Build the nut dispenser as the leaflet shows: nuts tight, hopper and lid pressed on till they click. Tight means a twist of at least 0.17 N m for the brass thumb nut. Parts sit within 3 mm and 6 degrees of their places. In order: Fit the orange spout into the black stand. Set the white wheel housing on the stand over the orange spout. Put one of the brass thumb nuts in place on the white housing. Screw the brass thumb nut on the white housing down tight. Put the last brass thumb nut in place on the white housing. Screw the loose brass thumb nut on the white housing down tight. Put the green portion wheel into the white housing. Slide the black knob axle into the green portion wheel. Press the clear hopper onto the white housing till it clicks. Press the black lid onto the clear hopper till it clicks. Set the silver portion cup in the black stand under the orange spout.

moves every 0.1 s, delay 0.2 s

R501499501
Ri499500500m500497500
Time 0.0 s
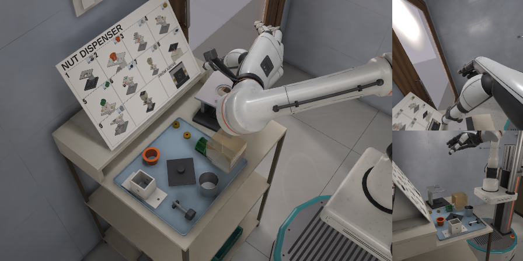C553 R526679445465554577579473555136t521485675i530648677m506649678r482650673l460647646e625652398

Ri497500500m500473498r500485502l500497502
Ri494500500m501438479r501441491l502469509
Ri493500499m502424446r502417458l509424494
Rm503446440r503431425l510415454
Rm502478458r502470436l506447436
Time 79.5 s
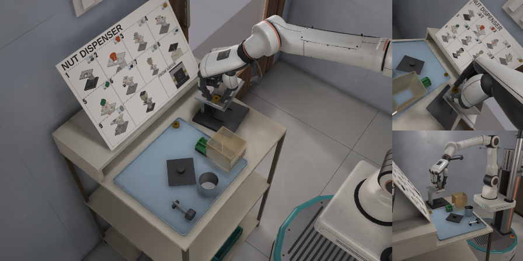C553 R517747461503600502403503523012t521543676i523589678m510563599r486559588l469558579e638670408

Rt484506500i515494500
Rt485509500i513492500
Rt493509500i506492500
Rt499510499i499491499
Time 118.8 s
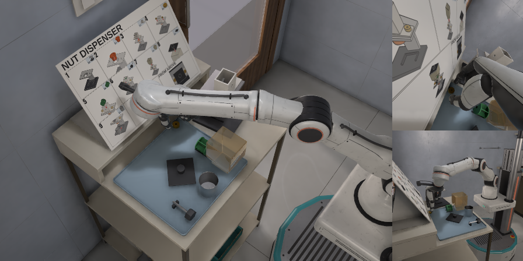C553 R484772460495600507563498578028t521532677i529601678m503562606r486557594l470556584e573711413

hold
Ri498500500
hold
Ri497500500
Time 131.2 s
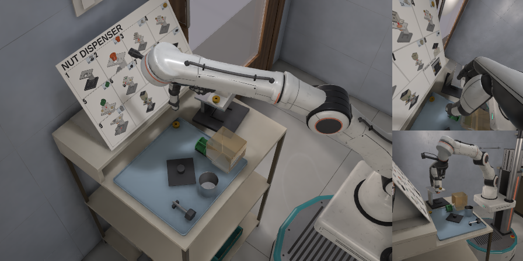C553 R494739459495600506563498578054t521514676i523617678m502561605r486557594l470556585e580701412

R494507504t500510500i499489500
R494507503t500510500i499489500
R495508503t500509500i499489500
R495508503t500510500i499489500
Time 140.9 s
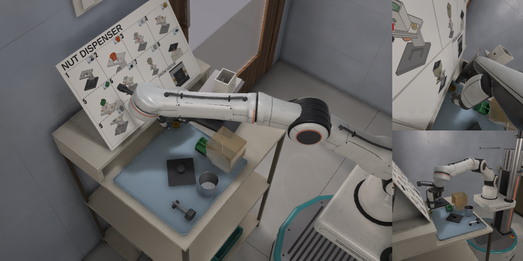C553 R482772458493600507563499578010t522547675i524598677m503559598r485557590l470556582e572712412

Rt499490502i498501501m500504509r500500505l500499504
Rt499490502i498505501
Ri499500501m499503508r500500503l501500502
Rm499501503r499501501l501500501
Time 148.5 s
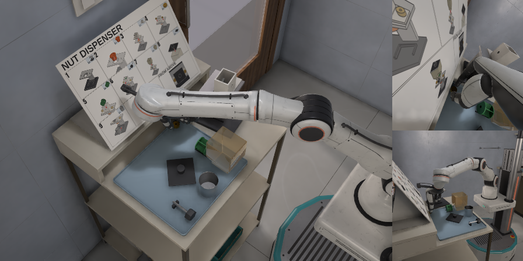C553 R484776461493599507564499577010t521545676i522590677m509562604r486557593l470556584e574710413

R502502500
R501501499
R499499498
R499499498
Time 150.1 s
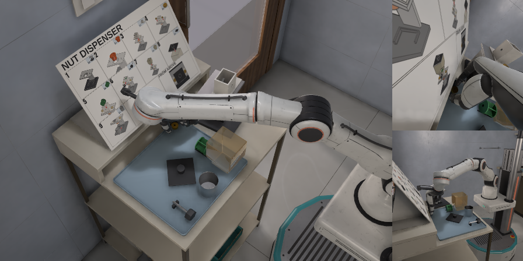C553 R483779460493599507564499577015t521541677i522593678m509562606r486557594l470556584e573710413

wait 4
R502500501t500506500i500496500
R503502502
Rt500506500i500496500
Rt500505500i500495500
Rt501500500i500498500
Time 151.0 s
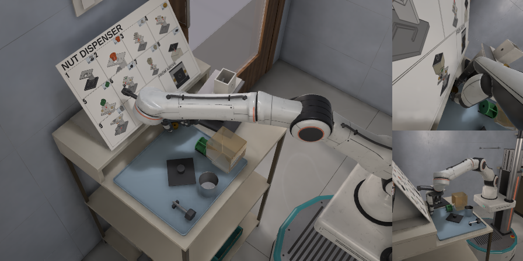C553 R484780461493599507564499577008t521546677i522589678m509562606r486557594l470556584e574710413

Rt501503499i501497499m500500499r500500499
Rt501507498i501493498m500500496r500500496l501500497
Rt500511497i501491497m500499495l501501496
Rm500500495r500500496
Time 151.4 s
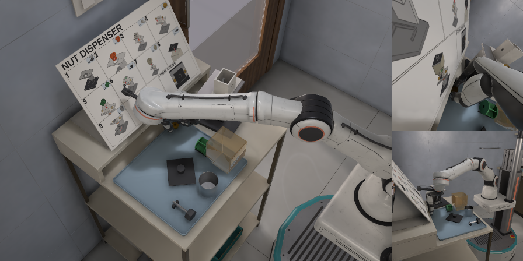C553 R484780461493599507564499577007t522547677i522588678m509562604r486557592l470556584e574710413

Rt500511497i501491497m500500495r500500496l501501496
Rm500500495r500500496
Ri501491498m500500496r500501496l500501497
Rm500500496r500501496l500501497
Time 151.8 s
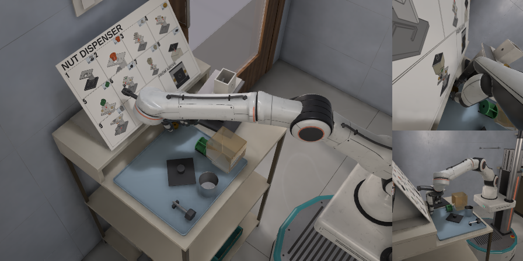C553 R484780461493599507564499577006t521547677i522587678m509562598r486557588l470557579e574710413

Rm500500496r500501496l500501497
Rt501510497m500500496r500501496l500501497
R501497499m500501496l500501497
R499492497r499502498
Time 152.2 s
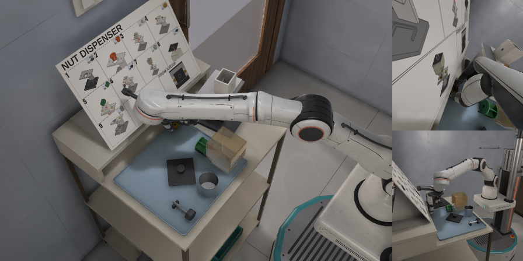C553 R484780461493599507564499577006t521548676i522587678m510562593r486558582l469558575e574710413

R497485494500499500500m499502498r499502498
R498478490500496500500
R499472486500493500500
R503464483500490500500
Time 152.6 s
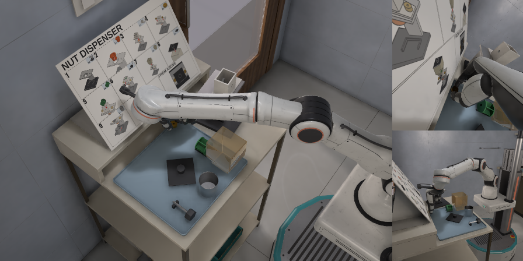C553 R483775459492599507563499578006t521548676i522587678m509564590r486560580l469559573e573710413

R507462483500488500500
R509466486500491501500
R511473492500495500500
R516475501500491500500
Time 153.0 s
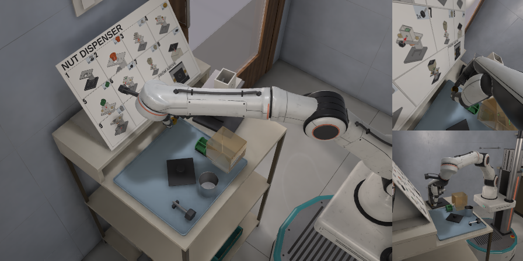C553 R484760452491599506550499587007t521548676i522587678m509564589r486560580l469559572e579701409

R521472509500486500500
R524470515500484500500
R524470517500483500500
R524471517500483500500
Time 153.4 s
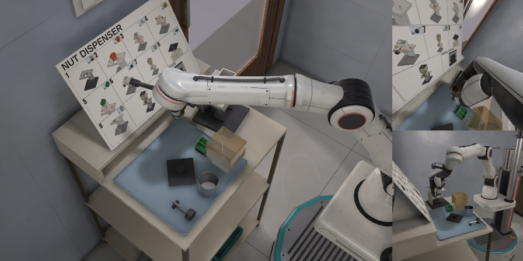C553 R492748454491599504532499595007t521548676i522587678m509564589r486560580l469559572e595686409

R524471518500483501500
R524473518501483501500
R525475519501483500500
R526478519501483500500
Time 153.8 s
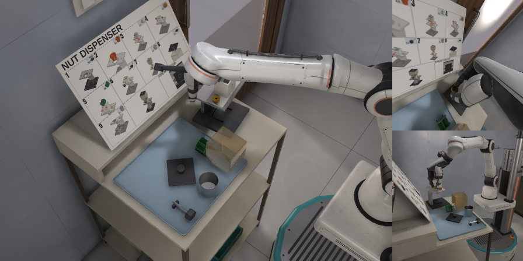C553 R502736462490600501505500600007t521548676i522587678m509564589r486560580l469559572e614676410

R527480520500483501500
R528481520500484501500
R528484521501484500500
R528488522501483500500
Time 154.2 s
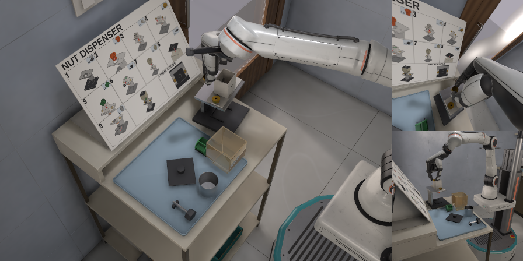C553 R513728471491600498479500598007t521548676i522587678m509564589r486560580l469559572e629671409

R528491522501483501500
R528494522501484501500
R527497520501484501500
R521506516500483500500
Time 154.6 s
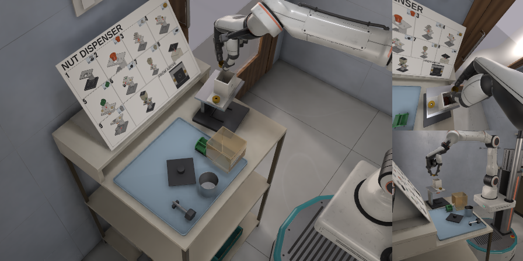C553 R523725479492600496456500590007t521548676i522587678m509564589r486560580l469559572e638670408

R514515511500483500500
R508525507501484500500
R504530503501485500500
R501530501500489501500
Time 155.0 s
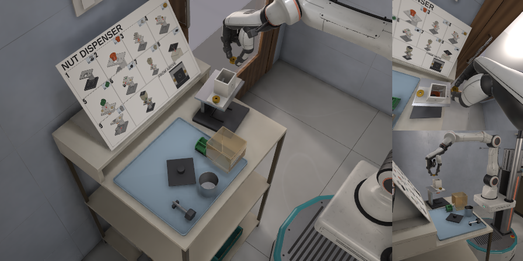C553 R531729485493600493434501575007t521548676i522587678m509564589r486560580l469559572e644669406

R501525500500493501500
R501518500
R501511500
R501505500
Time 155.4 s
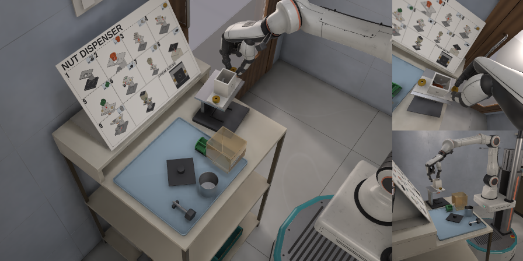C553 R531742486494600493423500564007t521548676i522587678m509564589r486560580l469559572e643669407

R501501499
hold
hold
hold
hold
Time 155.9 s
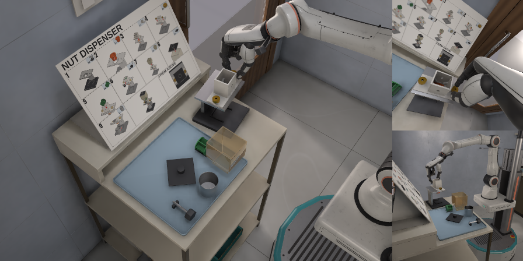C553 R531744485494600493423500564007t521548676i522587678m509564589r486560580l469559572e643669407

hold
R501500499
R501501499
R501501499
R501501499
Rt500509498i502489497r500501499
hold
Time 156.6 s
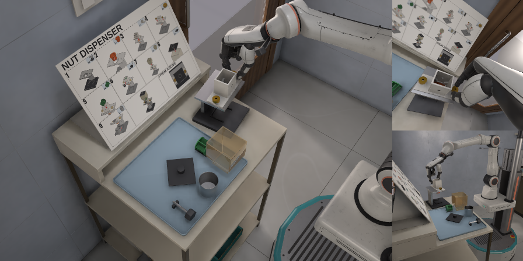C553 R531744485494600493423500564007t521548676i522587678m509564589r486560580l469559572e643669407

hold
hold
hold
hold
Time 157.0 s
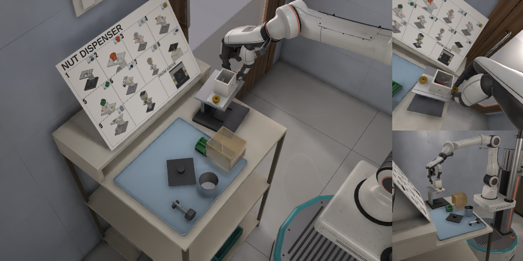C553 R531745485494600493423500564007t521547677i522587678m509564589r486561579l469559572e643669407

hold
R501500500
hold
R501501501
hold
R500501500
hold
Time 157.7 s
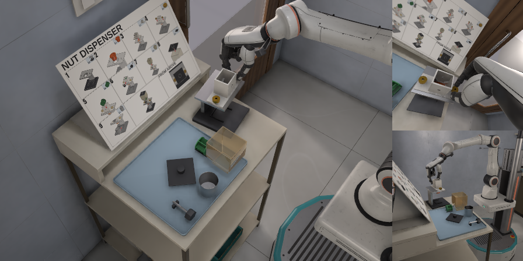C553 R531745485494600493423500564007t521547677i522587678m509564589r486561579l469559572e643669407

R501500499
R501500499
R501501500
hold
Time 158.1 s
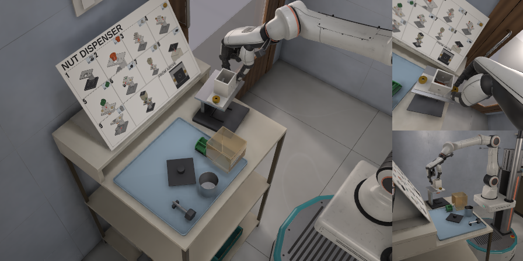C553 R531746485494600493423500564007t521547677i522587678m509564589r486561579l469559572e643669407

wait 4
Rt502510497i501490497
hold
hold
Rt501506498i501494498
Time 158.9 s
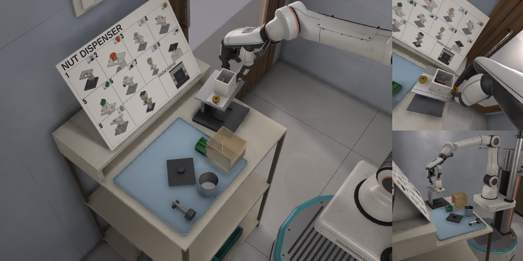C553 R531746485494600493423500564007t521548677i522587678m509564589r486561579l469559572e643669407

Rt500501500i500498500
Rt500499500i500501500
Rt500499500i500501500
Rt500498500i500502500
Rt500498500i500502500
Rt500494500i500505500m500500503r500499502l500499502
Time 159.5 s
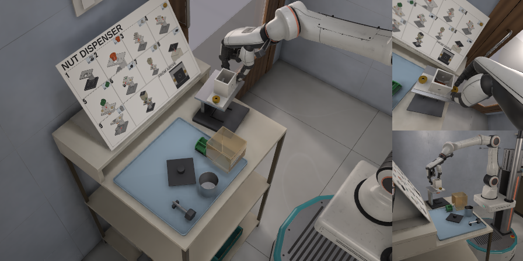C553 R531746485494600493423500564010t522545677i522589678m509564589r486561579l469559572e643669407

Ri499503500m500498509r500495505l501496504
Rm500499506r500497508l501497507
Rt500499500m500498509r500499505l501499504
R500500499501500498500m500499507r500500503l501500503
R499501498505499494500m500500507r500500503l501500502
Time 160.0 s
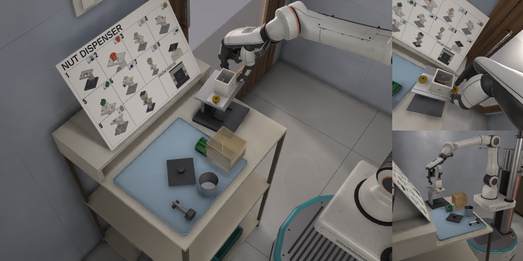C553 R531746485494600493423500564017t521540677i522594679m509563596r486557586l469555578e643669407

R497501498506499493500m500500503l500500502
R498499499504500495500m500500503r500500503l500500502
Rr500500503l500500502
Rr500500503l501500502
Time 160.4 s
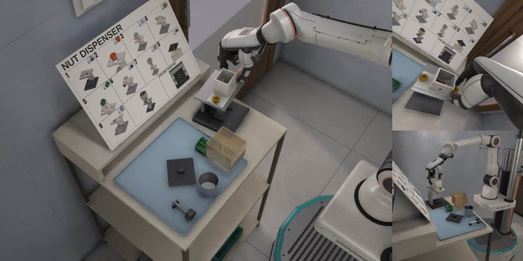C553 R531746485501600498423502563017t521540677i522594679m509562604r486557589l470556580e642669408

Rr500500503l501500503
hold
hold
R500500499
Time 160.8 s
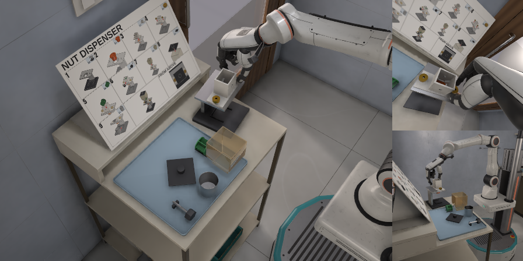C553 R531746485502600499423502564017t521540677i522593679m509561605r486557593l470555584e641669408

hold
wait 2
Rt500504500i500494500
Rt500505500i500493500
Rt500505500i501493500
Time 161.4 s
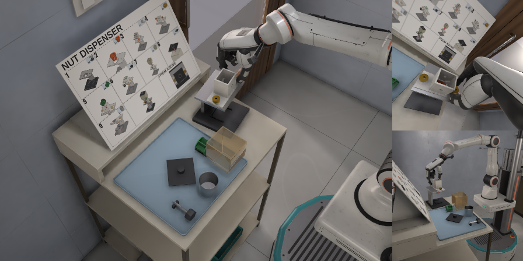C553 R531746485502600499423502564016t521540677i522593679m509561605r486557594l470555584e641669408

Rt500505500i501493500
Rt500505500i500498499
Rt500502499i500495498
Rt500505498i501492497m500500497r500500498l500500498
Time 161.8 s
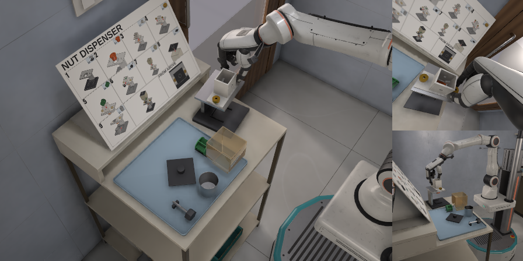C553 R531746485502600499423502564008t522545677i522587679m509562606r486557594l470555584e641669408

Rt501509497i502488497m500499495r500500496l501500496
Ri502488497r500500496
Rm500500495r500500496l501501496
Rm500500495r500500496l501501496
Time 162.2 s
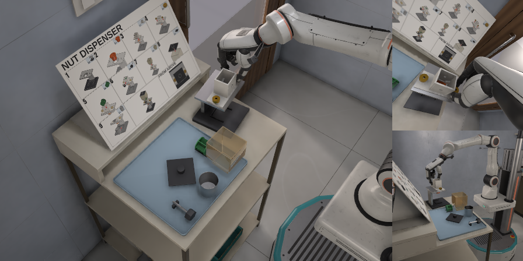C553 R531747485502600499423502564006t522546676i522585679m509561602r486557590l470556581e641669408

Rr500500496
Rm500500496r500501496l500501497
Rm500500496r500501496l500501497
hold
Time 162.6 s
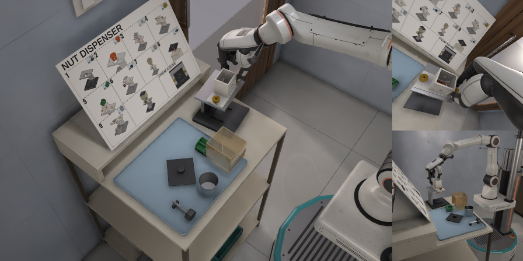C553 R531747485502600500423502564006t522546676i522585679m509561597r486557586l471557577e641669408

Rm500500496r499501497l500501497
hold
Rm500501497r499502498l500501498
hold
